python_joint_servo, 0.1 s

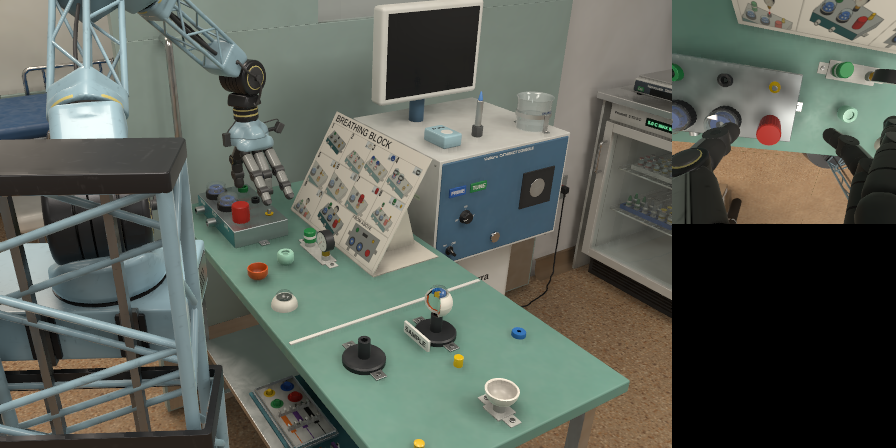R joints -16 49 -40 97 36 49 108, 732 -155 141, -4 -3 -100, -84 -54 5, 114, tips 0 -73 176, 30 125 157, 0 64 178, -30 125 157. Torso joints 617. Base. Camera -779 -287 790, 89 -4 -45, -5 -100 0
arm.servo_j([-0.271, 0.859, -0.692, 1.701, 0.631, 0.856, 1.876])
arm.gripper.move(0.114)
arm.move_thumb(0.000, -0.073, 0.176)
arm.move_index(0.030, 0.125, 0.157)
arm.move_middle(0.000, 0.064, 0.178)
arm.move_ring(-0.030, 0.125, 0.157)
torso.move(0.617)
base.move(0.000, 0.000, 0.000)

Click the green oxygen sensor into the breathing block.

arm.servo_j([-0.203, 0.815, -0.603, 1.721, 0.537, 0.792, 1.525])
arm.gripper.move(0.098)
arm.move_thumb(0.000, -0.065, 0.176)
arm.move_middle(0.000, 0.053, 0.178)
